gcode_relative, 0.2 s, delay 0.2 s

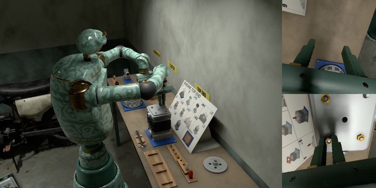R 459 56 211, 0 0 -100, -91 -42 0, 12. L 370 251 207, 7 -20 -98, -97 -26 -1, 56. Base. Camera 380 -1330 976, -3 89 -45, 100 0 -6

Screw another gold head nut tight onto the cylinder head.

T1 G91 G1 X0.1 Y0.0 Z-0.3 A0.0 B0.0 C-0.7 S24.3
